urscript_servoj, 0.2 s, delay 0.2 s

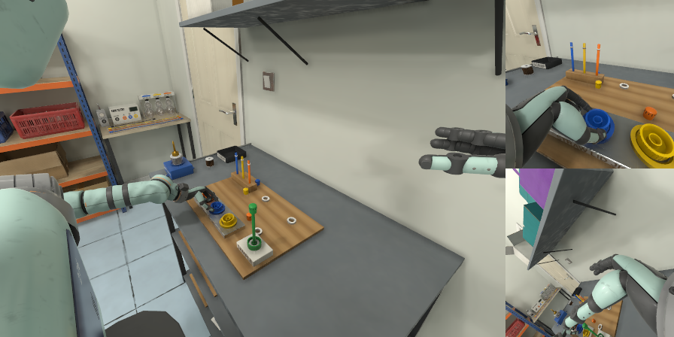R joints 39 69 2 121 -81 50 -117, 424 -160 452, -16 99 -5, 99 15 -6, 81, tips 13 -10 103, 18 89 104, 3 90 105. L joints -13 60 2 114 53 -37 87, 441 402 48, 43 -57 -70, -79 -61 1, 22, tips 13 -15 105, 12 -62 105, 6 -38 53. Torso joints 274. Base. Camera 147 -207 548, 54 69 -48, 78 -63 -3
servoj([0.6777, 1.2000, 0.0333, 2.1082, -1.4192, 0.8803, -2.0339]) # right
rq_move(0) # right
set_thumb([0.013, -0.010, 0.103]) # right
set_index([0.018, 0.089, 0.104]) # right
set_middle([0.003, 0.090, 0.105]) # right
servoj([-0.2192, 1.0518, 0.0421, 1.9821, 0.9253, -0.6487, 1.5220]) # left
rq_move(185) # left
set_thumb([0.013, -0.015, 0.105]) # left
set_index([0.012, -0.062, 0.105]) # left
set_middle([0.006, -0.038, 0.053]) # left
set_torso([0.274])
set_base([0.000, 0.000, 0.0000])

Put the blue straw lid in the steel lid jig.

servoj([0.6797, 1.1994, 0.0307, 2.1069, -1.4199, 0.8802, -2.0340]) # right
servoj([-0.2176, 1.0467, 0.0357, 1.9739, 0.9204, -0.6413, 1.5141]) # left
rq_move(231) # left
set_thumb([0.013, -0.031, 0.102]) # left
set_index([0.014, -0.047, 0.102]) # left
set_base([0.000, 0.000, -0.0002])
